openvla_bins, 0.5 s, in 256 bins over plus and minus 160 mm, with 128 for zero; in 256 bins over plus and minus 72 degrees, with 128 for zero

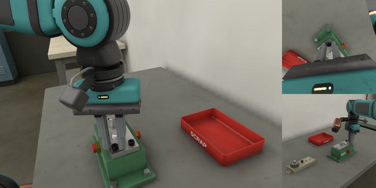R -51 91 365, 6 91 42, -100 3 8, 19. Camera 323, -7 -91 -42

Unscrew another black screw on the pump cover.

128 128 128 134 221 171 43
